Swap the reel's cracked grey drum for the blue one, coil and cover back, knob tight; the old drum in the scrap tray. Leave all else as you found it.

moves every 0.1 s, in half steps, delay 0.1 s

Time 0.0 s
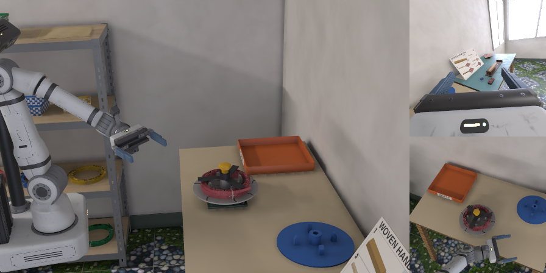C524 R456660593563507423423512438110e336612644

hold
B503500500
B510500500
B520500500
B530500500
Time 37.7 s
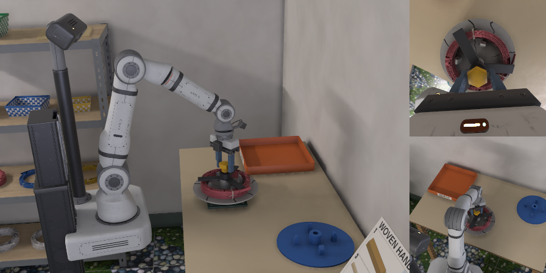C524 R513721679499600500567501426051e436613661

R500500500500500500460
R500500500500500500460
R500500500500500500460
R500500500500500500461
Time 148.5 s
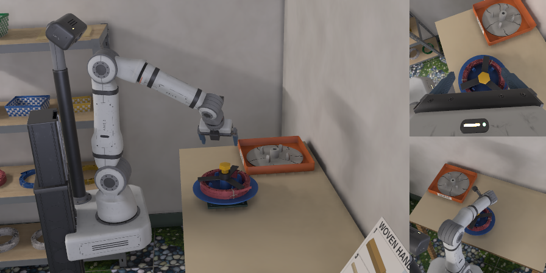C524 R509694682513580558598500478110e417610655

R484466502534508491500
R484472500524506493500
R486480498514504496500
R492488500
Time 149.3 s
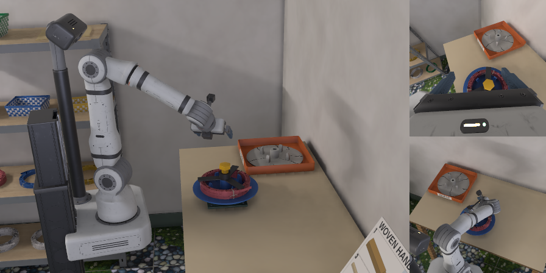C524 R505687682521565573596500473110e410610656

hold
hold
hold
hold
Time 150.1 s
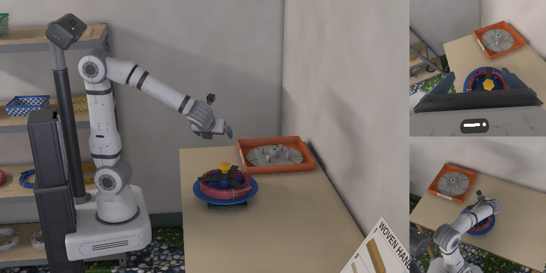C524 R505687682521565573596500473110e410610656

done
